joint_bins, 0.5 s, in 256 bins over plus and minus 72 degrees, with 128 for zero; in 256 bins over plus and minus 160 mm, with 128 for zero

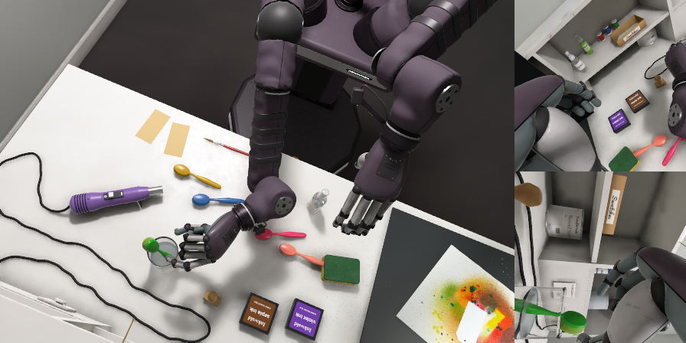R joints -18 77 -13 68 -122 66 84, 848 -150 889, 32 -87 -38, 92 18 36, 34, tips 15 7 139, 15 77 140, 7 35 79, -9 32 69, -22 32 62. L joints -27 21 -10 100 -44 35 43, 663 139 1095, 0 0 -100, -100 0 0, 114, tips 15 24 137, 21 -109 141, 4 -109 141, -13 -110 136, -28 -111 118. Torso joints 508. Camera 1005 -19 1795, -40 -3 -91, -36 92 13

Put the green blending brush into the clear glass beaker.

118 112 133 148 132 138 126 77 128 128 128 128 128 128 128 128 129 128 128 129 128 128 128 128 128 128 128 128 128 128 255 128 128 128 128 128 128 128 128 128 128 128 128 128 128 128 128
